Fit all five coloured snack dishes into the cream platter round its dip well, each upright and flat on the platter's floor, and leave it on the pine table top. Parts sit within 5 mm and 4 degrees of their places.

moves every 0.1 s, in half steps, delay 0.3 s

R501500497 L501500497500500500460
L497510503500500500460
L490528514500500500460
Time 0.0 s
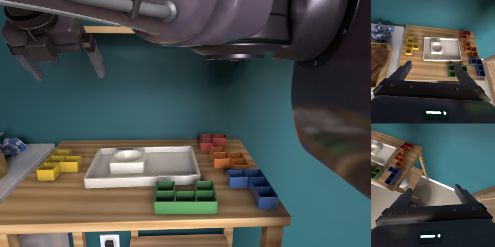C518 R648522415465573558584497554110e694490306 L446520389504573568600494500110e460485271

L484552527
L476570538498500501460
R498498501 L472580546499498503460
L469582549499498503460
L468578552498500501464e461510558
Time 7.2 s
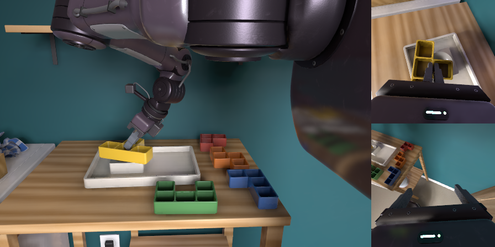C518 R648522415465573558584497554110e694491305 L461579441443580516527500596003e462492377

L538502488502474499500e561490529
L524508491500482500500e543502519
L513514493500488500500e528514513
L504510494
hold
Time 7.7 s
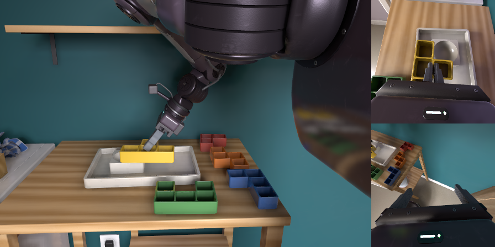C518 R649522415465573558584497554110e694491305 L475580438440580498496500600003e483482390

hold
hold
hold
hold
L497500497
hold
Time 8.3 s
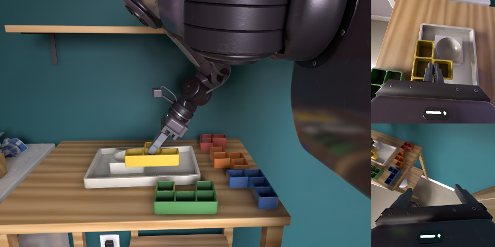C518 R648522415465573558584497554110e694491305 L477582438440580495491500600003e486483392

L497500497
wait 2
L499504498
L499512498
L497522499
L497528499
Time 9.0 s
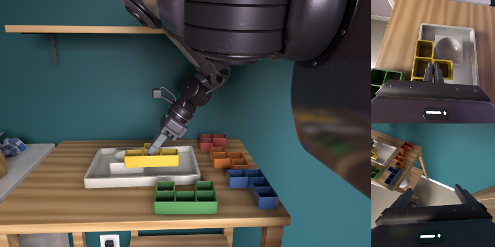C518 R648522415465573558584497554110e694491305 L476582438440580495491500600003e486484392

L499530498
L499528498
L499522496
L499514496
hold
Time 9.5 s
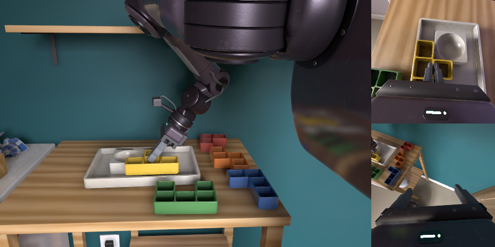C518 R648522415465573558584497554110e694491305 L476589438440580494491500600003e488488393

L499500498
hold
hold
L499500496500500500521
hold
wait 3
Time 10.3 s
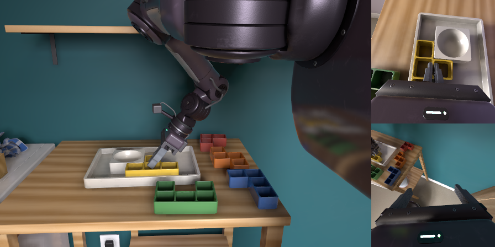C518 R648522415465573558584497554110e694491305 L476593438440580495491500600003e488491393

hold
L497496499
L497480499
L500462494
L507452472499500498500
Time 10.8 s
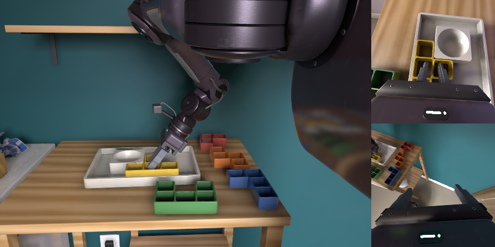C518 R648522415465573558584497554110e694491305 L476593438440580494491500600024e488491393

L513452448499502498500e471452483
L519466429501504497500e472454482
L525484417501504496500e481456483
L528496411501504496500e498452488
L526502412499504496500e506462494
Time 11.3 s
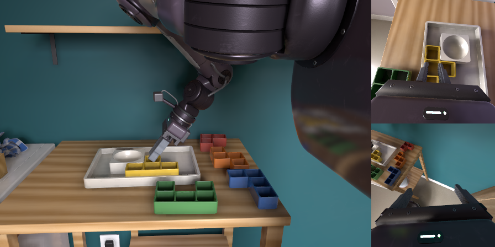C518 R648522415465573558584497554110e694491305 L479582431441581496492500600024e483483391

L522508420e501484496
L520516431499502498500e496506499
L513522453499502498500e497514503
L505522473499502498500e499514504
L502514487e506508504
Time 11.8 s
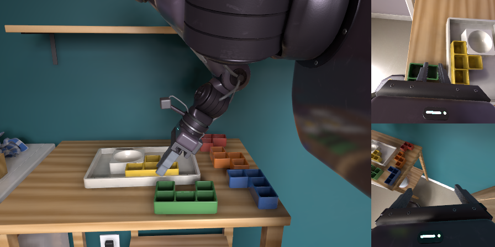C518 R649522415465573558584497554110e694491305 L486583408443582498496500600024e481472387

hold
L499500498
hold
L497502499
L497514499
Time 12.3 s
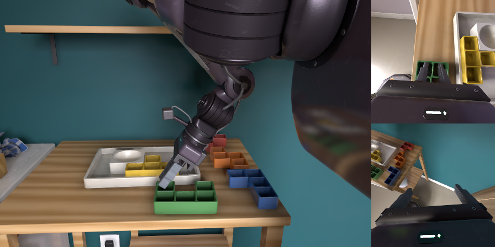C518 R648522415465573558584497554110e694491305 L488586403444583498497500600024e481475388

L497526499
L500532500
L500532500502500499476
L499524498
L499514496
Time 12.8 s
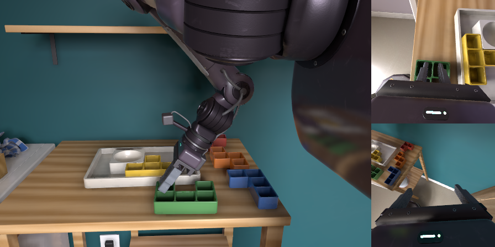C518 R648522415465573558584497554110e694491305 L488590403444583498497500600024e482477389

L497506497
hold
hold
L499500498
hold
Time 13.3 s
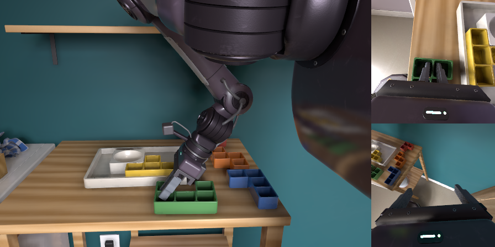C518 R648522415465573558584497554110e694491305 L488595403444583499497500600009e483481390

hold
L499476498
L500454500500502500500
L499448509499512498500
L500454517499522498500
L502466523500528500500
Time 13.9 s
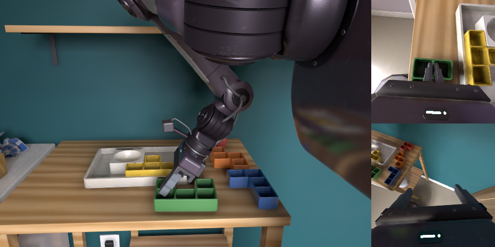C518 R648522415465573558584497554110e694491305 L488592403444583499498500600004e482480390

L502478525500534500500e502474493
L502486525500536500500
L505488526502536499500
L503490527501536497500
L503492527499536498500
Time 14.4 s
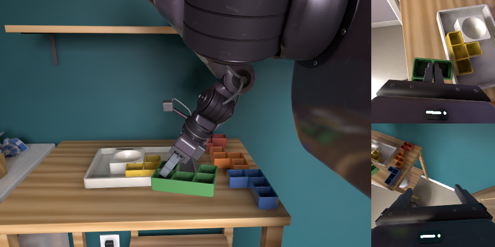C518 R648522415465573558584497554110e694491305 L489583409445583512523500597004e480471387

L505494526500536500500e478498487
L505494526500534500500e466508482
L506494528499534498500e455514476
L506496528501536497500e451516471
L505496526501536497500e450518467
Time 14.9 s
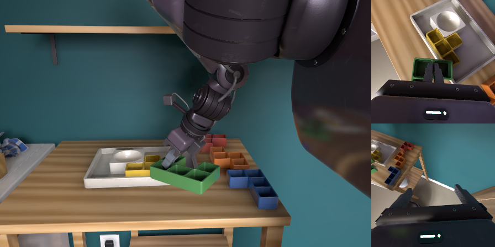C518 R648522415465573558584497554110e694491305 L490581417453583531555500584004e477468383

L505496526500536500500e449520465
L507498525500536500500e450522462
L507498525499536498500e451526458
L507496525499536498500e455524457
L506496523500536500500e459522455
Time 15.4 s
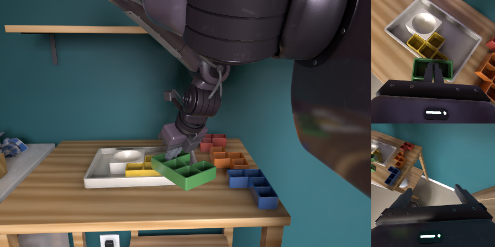C518 R648522415465573558584497554110e694491305 L492581426466583545580500560004e464472375

L507496525500538500500e464524460
L507496525499538498500e469522462
L509496524499536498500e472526463
L508496523500536500500e479524471
L507498521500536500500e483524476
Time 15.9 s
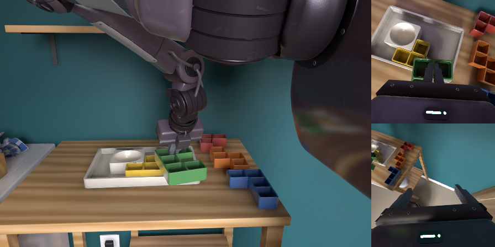C518 R648522415465573558584497554110e694491305 L493580433484583553596500529004e452479364

L508496523500538500500e486522479
L508494523500538500500e491518486
L508496523500536500500e494516489
L506496521500536500500
L507496521500536500500
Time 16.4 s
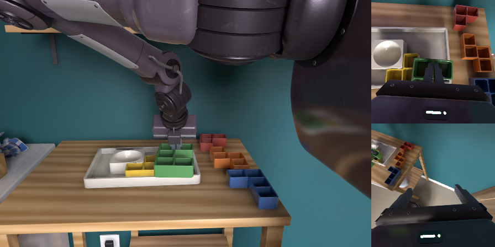C518 R648522415465573558584497554110e694491305 L496580441503583556600500494004e446485355

L507496521500536500500
L507496521500536500500e504510511
L507496519500534500500
L506498517500534500500
L507496519499536503500
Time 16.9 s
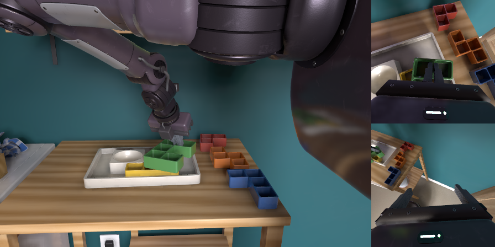C518 R648522415465573558584497554110e694491305 L498580448523583551592500460004e446488354

L507496521499536503500
L507496521500534500500
L507498519500534500500
L505496520499536503500
L504496518499536503500
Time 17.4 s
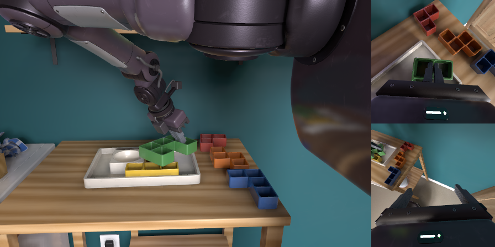C518 R648522415465573558584497554110e694490305 L500580454538583541573500432004e449488360

L505496520500534500500
L504498518500534500500
L504500518501536502500
L504500518501536502500
L504500518501534502500
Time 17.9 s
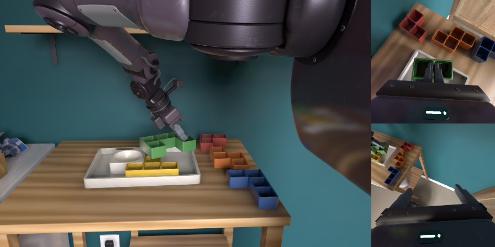C518 R648522415465573558584497554110e694490305 L501580460550583525546499411004e457488371

L503502516501532502500
L501508508500524500500
L501510502500514500500
L499506498501506502500
hold
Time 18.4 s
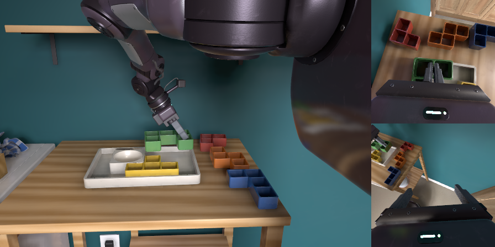C518 R648522415465573558584497554110e694490305 L503581465555583508514500401004e470489384

L497496497
L497496497500500500500
hold
hold
hold
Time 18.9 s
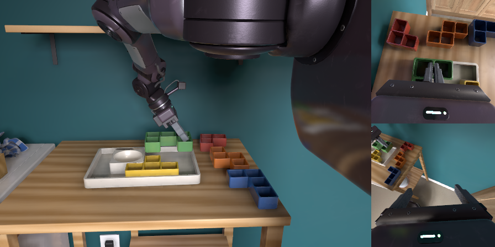C518 R648522415465573558584497554110e694490305 L503582465555583505510500400004e474490386

hold
L501496496
hold
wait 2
L499502496
L499510496
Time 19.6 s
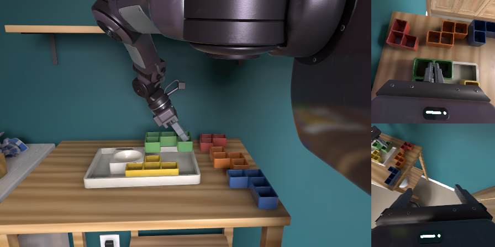C518 R648522415465573558584497554110e694490305 L503583465555583505510500400004e474491386

L499520498
L499526498
L499530496
L499528496
L499522496
L499512496
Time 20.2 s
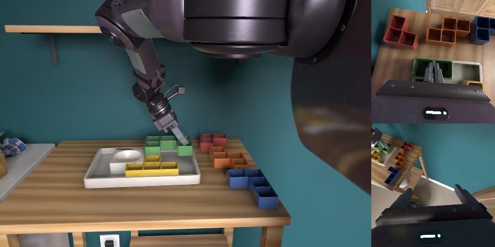C518 R648522415465573558584497554110e694490305 L503587465555583505509500400004e476494387

L499504498
hold
hold
hold
L499498496500502500520
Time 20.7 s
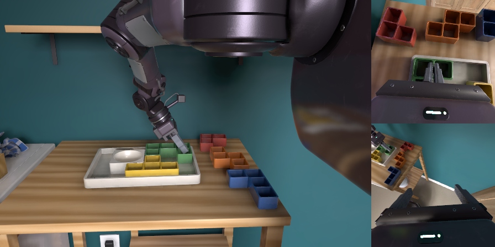C518 R648522415465573558584497554110e694490305 L503593465555583505510500400004e477498388

hold
L499498496500500500500
hold
hold
hold
L499488496
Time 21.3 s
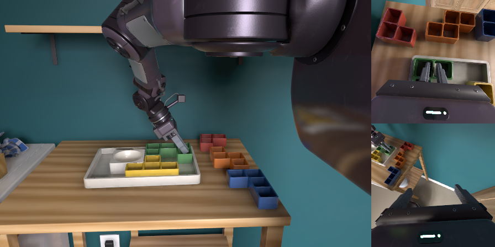C518 R648522415465573558584497554110e694490305 L503593465556583505509500400023e477498388

L501466496
L514450485
L536450464e462460477
L555460446501502497500
L568476433
L574490429499502498500
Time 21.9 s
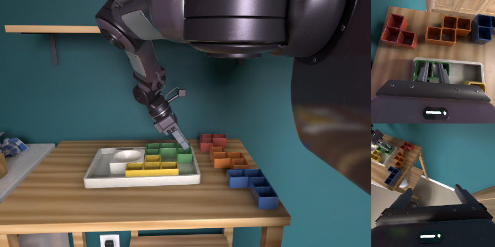C518 R648522415465573558584497554110e694490305 L504587464556583505509500400024e474493386

L576498428499502498500
L577500430499502498500
L577498430499502498500
L576498428501502497500
L574500429501502497500
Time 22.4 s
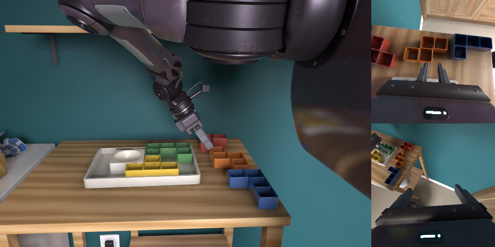C518 R648522415465573558584497554110e694491305 L523581447557582505508500400024e463487377

L571504430499502496500
L563508439499502496500
L549516453
L531522468
L517520481502502499500
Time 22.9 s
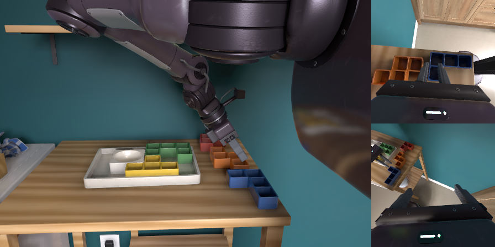C518 R648522415465573558584497554110e694491305 L544582428558581504506500400024e460489374

hold
hold
hold
hold
hold
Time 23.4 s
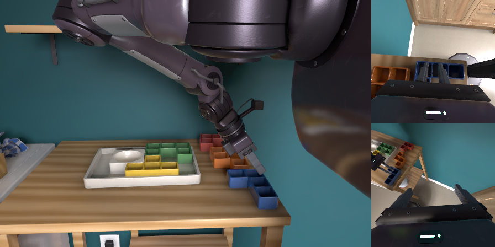C518 R648522415465573558584497554110e694491305 L553586421559581503505501400024e461492376

L496500501
hold
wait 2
L501512497498500501500e510502509
L501526497e513510512
L499532498e510518509
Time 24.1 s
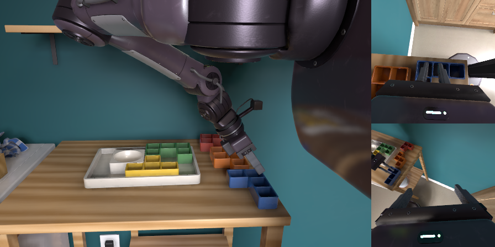C518 R648522415465573558584497554110e694491305 L552586421559581503505501400024e461492376

L499530496499498498476e507518508
L499524496
L499514498
L497508499
hold
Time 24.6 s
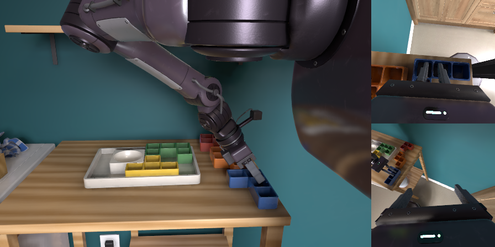C518 R648522415465573558584497554110e694491305 L553594421559581503506499400024e463495378

hold
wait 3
L499476496
L496452499
L478438510500492500500
L459438517500482500500
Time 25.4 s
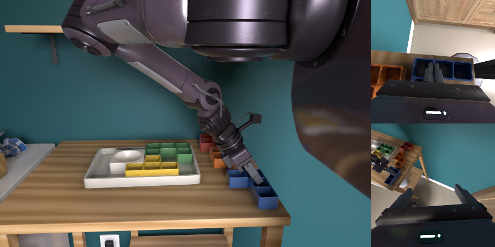C518 R648522415465573558584497554110e694491305 L553595421559581503506499400003e463496378

L439454526500474500500
L425476533500468500500
L420488537500466500500
L420494537500466500500
L419496535500464500500e476498464
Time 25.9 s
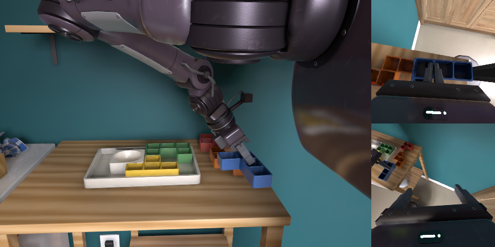C518 R648522415465573558584497554110e694491305 L544582425558581510518499402003e456490371

L419496535502464499500e479498465
L419496535502466499500
L417498534500466500500
L417496536500466500500
L419496535500466500500
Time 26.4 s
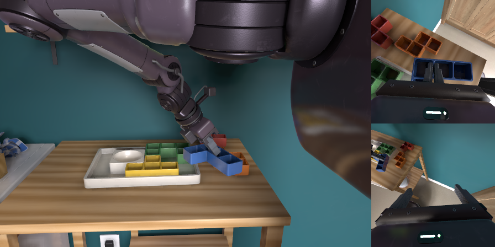C518 R648522415465573558584497554110e694491305 L522580436551581529550500413003e448490359

L419496535501464502500
L418496533501464502500
L418496533500466500500
L418496533500466500500
L417494534500466500500e501494502
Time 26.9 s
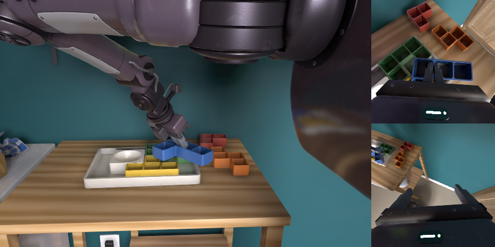C518 R648522415465573558584497554110e694491305 L499580446539581545576500435003e445491352

L416496532500466500500
L418494533500464500500
L420498531500464500500
L418494533501466502500
L420496531500468500500
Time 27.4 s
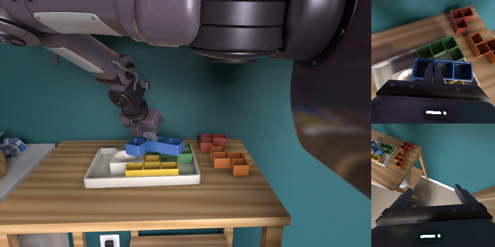C518 R648522415465573558584497554110e694491305 L475579456522581555593499463003e444491351

L428498526500470500500
L440498522501474502500
L453500517501480502500
L465504510500484500500
L479508506500490500500
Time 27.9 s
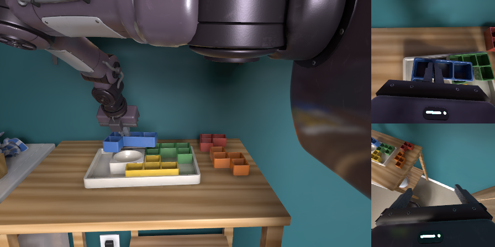C518 R648522415465573558584497554110e694491305 L453580465504581559600499495003e446493355

L490510501500494500500
L496506499
hold
hold
hold
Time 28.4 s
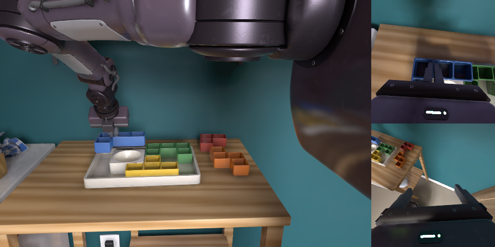C518 R648522415465573558584497554110e694491305 L444582468496581558600500508003e448494358

hold
hold
L503496497
hold
L503496497
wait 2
L497498499502498499500
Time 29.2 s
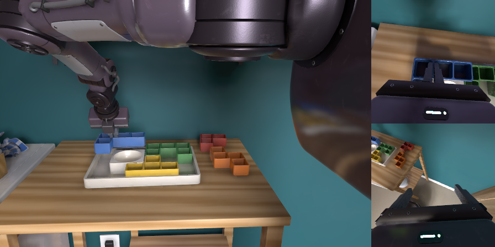C518 R648522415465573558584497554110e694491305 L444582468495581558600500508003e448494358

L497500499
L499506498
L499510498
L501518497
L501526497
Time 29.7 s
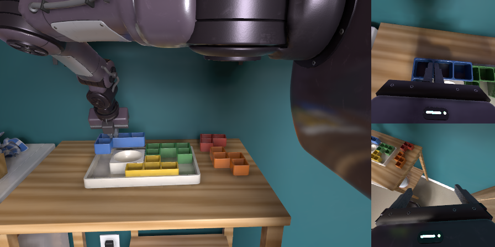C518 R648522415465573558584497554110e694491305 L444583468495581559600499509003e448495358

L501528497
L501526497
L501518497
L501512497e507502508
Le505498509
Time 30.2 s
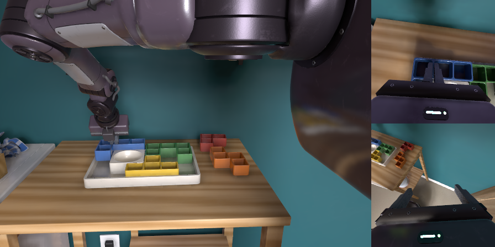C518 R648522415465573558584497554110e694491305 L444589468495581559600499509003e449498360

L501498497
hold
hold
L499498496501500502521
hold
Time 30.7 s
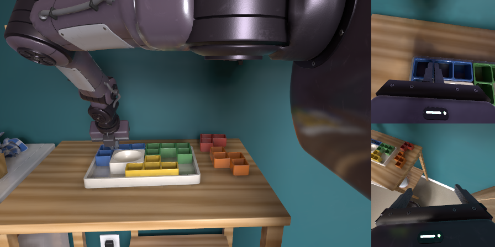C518 R648522415465573558584497554110e694491305 L444593468495581559600499509003e450499361

hold
L501498497
hold
hold
L501496497
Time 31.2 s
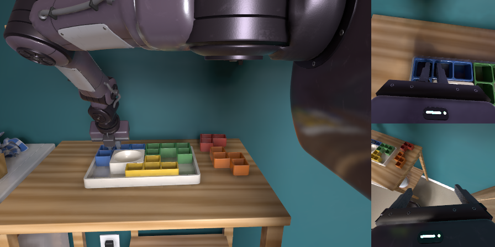C518 R648522415465573558584497554110e694491305 L444593468494580559600500509023e450499361

L501476497
L506454498
L536446494
L571454490
L591470489
L602488487
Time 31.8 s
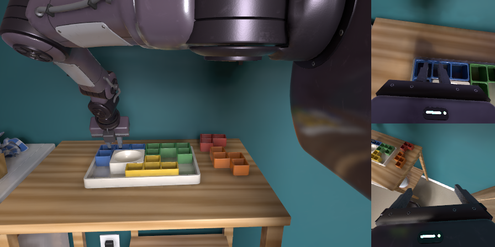C518 R648522415465573558584497554110e694491305 L444588468494580559600500509024e449496360

L606496488499502498500e512494521
L606498488
L603498486500502500500
L605500484
L605498486
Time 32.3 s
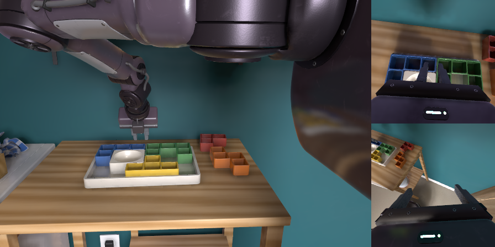C518 R648522415465573558584497554110e694491305 L469581466495581559600500509024e449493360

L605500486
L605500486500502500500e541500549
L603498486
L603498486
L603502485
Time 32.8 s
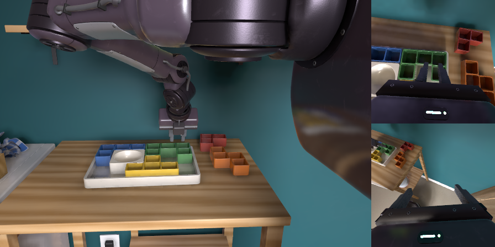C518 R648522415465573558584497554110e694491305 L499581463496580559600500508024e455494369

L595506487
L583512489500502500500
L556520491
L531524493
L511516496
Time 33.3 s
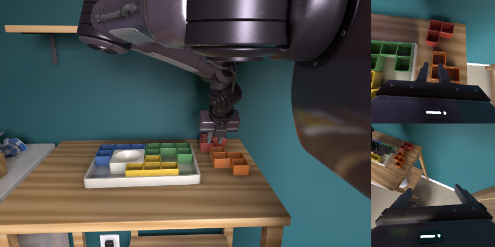C518 R648522415465573558584497554110e694491305 L527582460496580559600500507024e469497383

L501504497
hold
hold
hold
hold
